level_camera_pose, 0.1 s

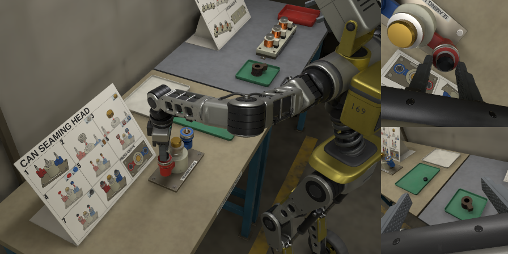R 478 681 1502, -93 34 -12, -16 -9 98, 110. L -90 869 908, 0 100 0, -7 0 -100, 37. Base. Camera 1004, -1 65 76, 100 1 0
R620670625407534488484491598110 L477717477500600500493500400037 B500500500

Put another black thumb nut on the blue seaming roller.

R619670625 L478716477500600500529500404037
